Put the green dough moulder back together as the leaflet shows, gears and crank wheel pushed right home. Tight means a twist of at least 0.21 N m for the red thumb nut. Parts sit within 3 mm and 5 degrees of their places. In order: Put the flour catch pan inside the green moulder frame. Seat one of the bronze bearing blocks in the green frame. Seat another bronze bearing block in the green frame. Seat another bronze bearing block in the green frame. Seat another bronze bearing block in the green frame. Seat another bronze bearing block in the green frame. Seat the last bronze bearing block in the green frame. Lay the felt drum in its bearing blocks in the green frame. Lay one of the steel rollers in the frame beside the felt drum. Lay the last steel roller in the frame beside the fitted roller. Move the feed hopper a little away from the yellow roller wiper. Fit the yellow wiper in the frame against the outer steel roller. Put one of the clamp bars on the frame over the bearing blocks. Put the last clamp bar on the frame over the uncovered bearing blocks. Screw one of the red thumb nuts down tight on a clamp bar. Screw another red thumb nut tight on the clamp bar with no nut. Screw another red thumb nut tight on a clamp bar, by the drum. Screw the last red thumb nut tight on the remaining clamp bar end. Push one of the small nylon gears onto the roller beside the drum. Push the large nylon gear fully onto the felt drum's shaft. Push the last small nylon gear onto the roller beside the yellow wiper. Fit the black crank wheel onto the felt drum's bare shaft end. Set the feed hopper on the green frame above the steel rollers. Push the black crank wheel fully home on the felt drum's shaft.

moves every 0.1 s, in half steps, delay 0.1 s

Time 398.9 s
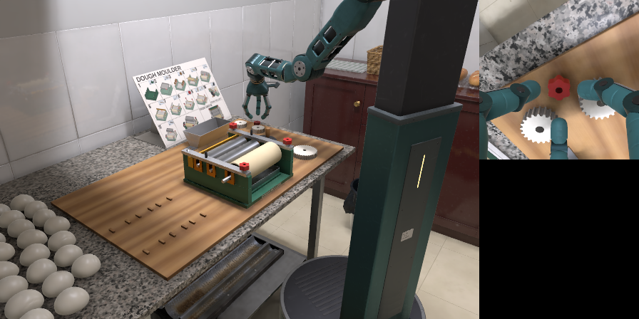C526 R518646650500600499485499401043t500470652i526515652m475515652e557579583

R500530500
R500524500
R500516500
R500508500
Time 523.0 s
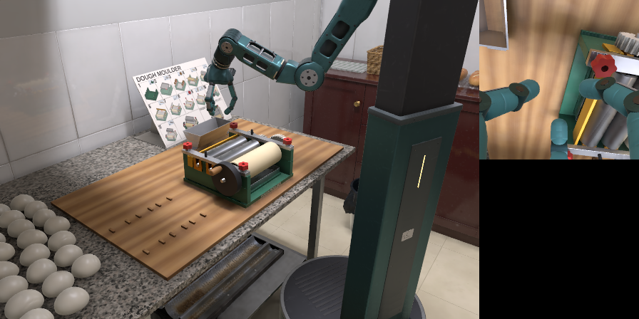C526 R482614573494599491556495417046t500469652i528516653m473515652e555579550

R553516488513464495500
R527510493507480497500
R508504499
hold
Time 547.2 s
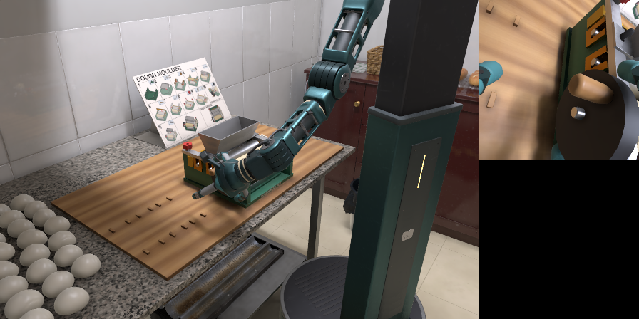C526 R482638489459558571579483559120t500433653i559534652m440535653e557569502

Rt500505500i490494500m510494500
Rt500503500i501500500m499500500
Rt500505500
Rt500504500i499499500m501500500
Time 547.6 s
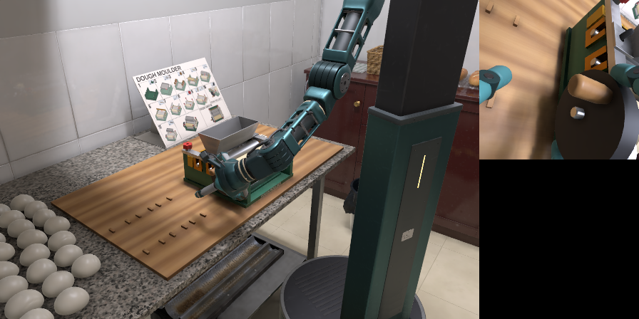C526 R482638489459558571579483559108t500441653i556533652m444532653e557569502

Rt500501500i488493500m511494500
Rt500510500i475486499m524486499
Rt500521498i463479494m536479494
Rt500522497i460477492m539478492
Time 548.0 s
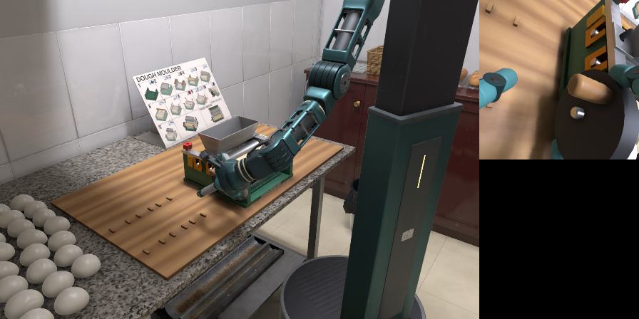C526 R482638489459558571579483559100t500449653i554531652m447531653e557569502

Rt500513498
Rt500484502i492495500m508496500
Ri490494500m509495500
Rt500485501i489493500m510494500
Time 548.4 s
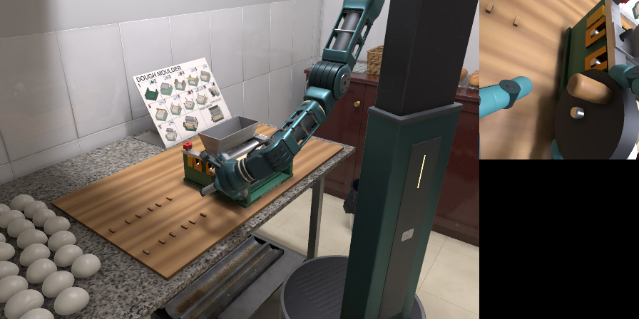C526 R482638489459558571579483559099t500451653i554531652m446531652e557569502

Ri487492500m512493500
Ri485491500m514492500
Ri484491499m515491499
Ri482490499m516491499
R500500498i481489499m518490499
R497500496i479488499m519489499
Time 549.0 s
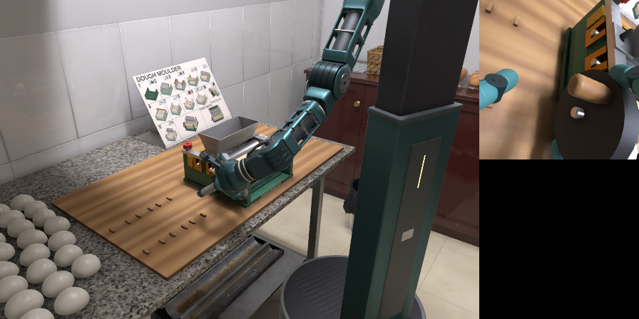C526 R482638489459558571579483559102t500446652i554531652m447531652e557569502

Ri478487498m520488498
Ri477487498m521488498
Ri475486498m523487498
Ri474485497m524486497
Ri473484497m525486497
Ri471484497m526485497
Ri470483496m527484496
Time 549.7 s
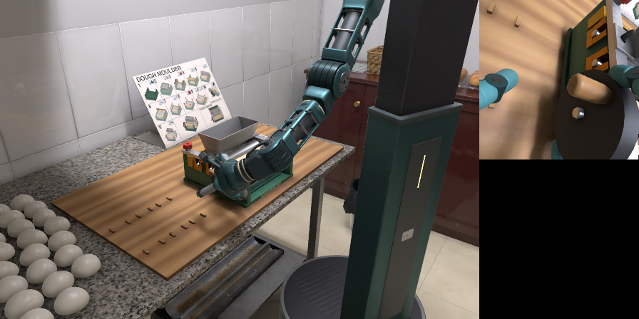C526 R481638489459558571579483559101t500446652i553531652m447531652e556568501

Ri469482496m529484496
Ri468481495m530483495
Ri466481495m531482495
Ri465480494m532482495
Ri464479493m533481494
Ri463479493m534480494
Ri462478492m535480493
Ri461477492m536479493
Ri459477491m537478492
Ri459476491m538478492
Ri458476491m539477492
Rm540477491
Rm541476491
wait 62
R502500500
hold
hold
hold
hold
hold
hold
hold
hold
hold
hold
Rt500491500i465480495m535480495
Rt500485500i469482498m530483498
Rt500483500i475485502m524486502
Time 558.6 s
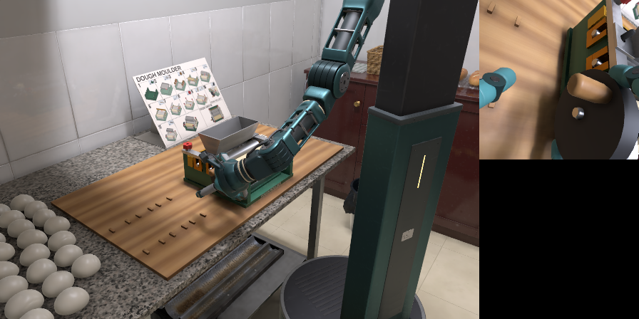C526 R482639489459558571579483559107t500438653i554531652m447530653e556568501

Rt500488500i476486502m522487502
R500500502i478487502m520489502
Ri480488501m517490501
Ri482489501m515491501
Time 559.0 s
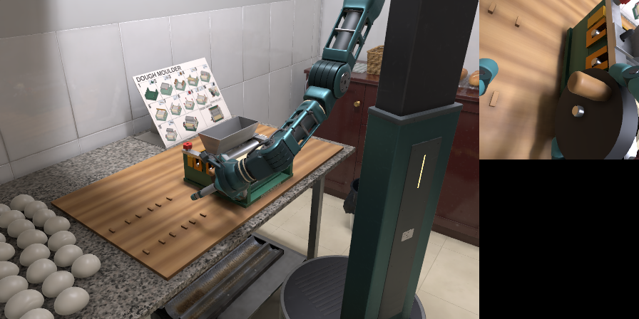C526 R482638488459558571579483559115t500426653i554531655m447531655e556568501

Ri484491501m513492501
Ri486492501m511494501
Ri488493501m509495501
Ri489494500m507496500
Ri491495500m505497500
Ri493496500m503498500
Ri495497500m501499500
Ri497498500m499500499
Ri499500500m498501499
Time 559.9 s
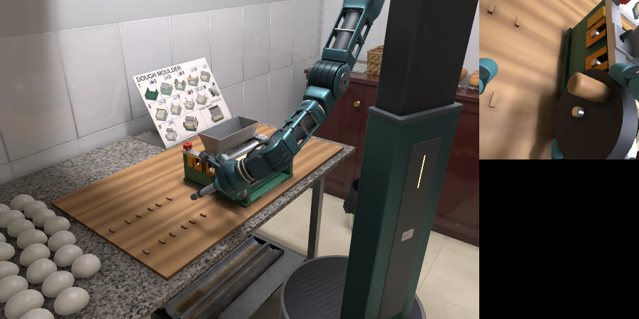C526 R482638488460558571579483559117t500426653i555532655m445532655e556568501

Ri501501500m496502499
Ri503501500m495503499
Ri504502499m494504499
Ri505503499m494503499
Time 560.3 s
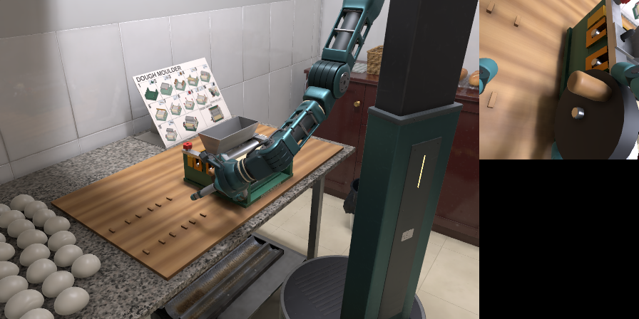C526 R482639489460558571579483559123t500426653i558533654m440535653e556569501

Ri506503498
Ri505503499
hold
hold
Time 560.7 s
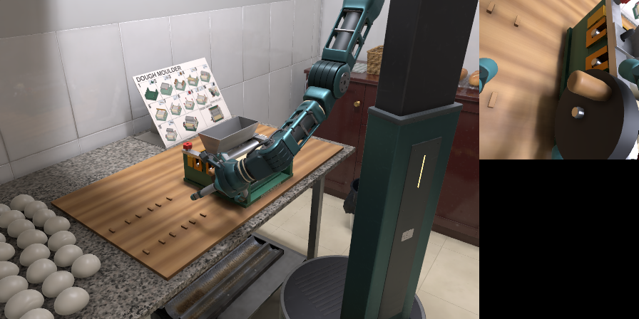C526 R482638489459558571579483559131t500426653i564537653m436537653e556569501

R502496498
R506490491
R512484479
R518474468
R520464457
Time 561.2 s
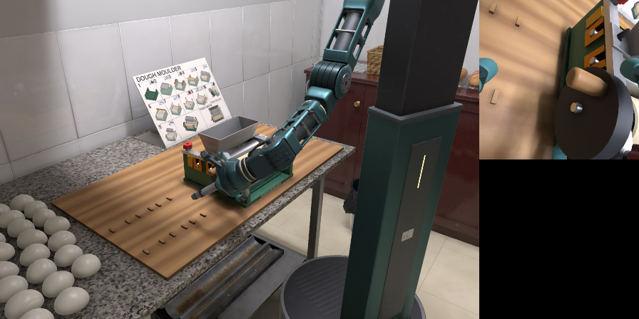C526 R483636486459558571579483559131t500426653i564537653m436537653e558569500

R517456448
R505446442
R495440440
R488442445
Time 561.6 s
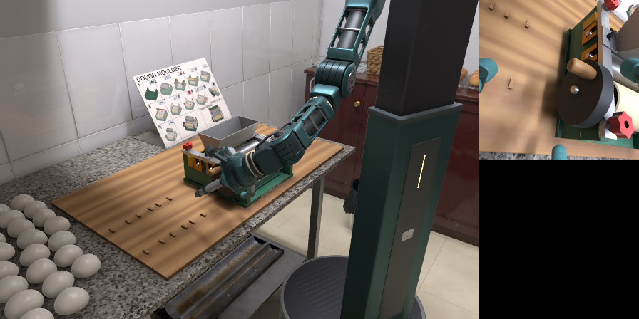C526 R486627476459558571579483559131t500426653i564537653m436537653e559566496

R484450456
R486464470
R493482485
hold
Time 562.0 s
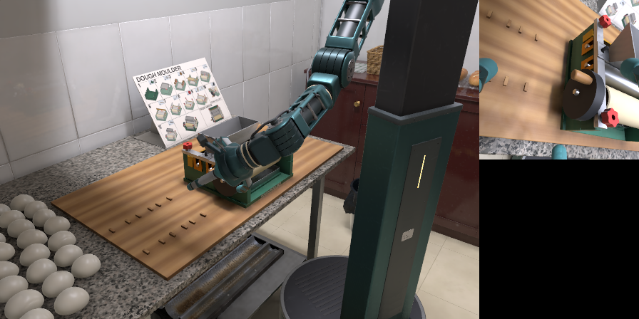C526 R483617466459558571579483559131t500426653i564537653m436537653e555556487

hold
hold
hold
hold
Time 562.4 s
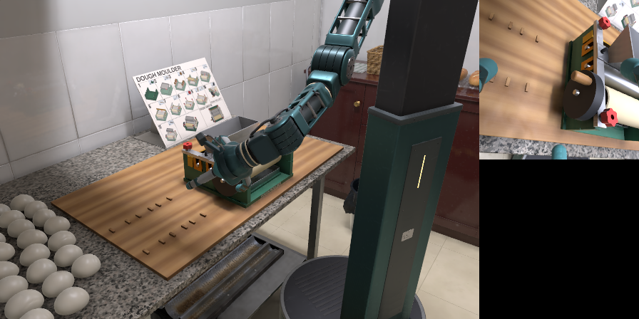C526 R483616466459558571579483559131t500426653i564537653m436537653e555556487

hold
hold
hold
hold
